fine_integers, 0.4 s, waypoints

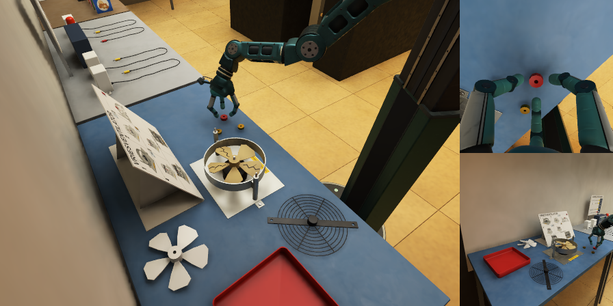R 551 -165 43, 1 0 -100, -83 -56 0, 50, tips 0 -33 153, 29 17 152, -29 17 153. Base. Camera 546 717 717, -1 -69 -72, -100 5 -4
55140,-16499,4346,-27699,14801,-103,4992,0,-3335,15263,2882,1664,15245,-2871,1658,15274,0,0,0

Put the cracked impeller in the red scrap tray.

53849,-11160,8872,-27613,13412,-1628,5068,0,-3373,15260,2933,1663,15241,-2924,1657,15270,11,1,-1
